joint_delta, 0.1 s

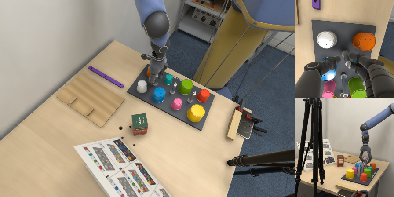R joints 73 99 -108 126 -63 -13 -40, 303 -598 90, -9 5 -99, -89 45 10, 21, tips 0 -22 177, 15 21 178, -15 21 178. Torso joints 776. Base. Camera 831 -669 783, -49 4 -87, -4 100 7

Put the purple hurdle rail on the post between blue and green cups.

R502504507505492503502499t500500500i500500500m500500500
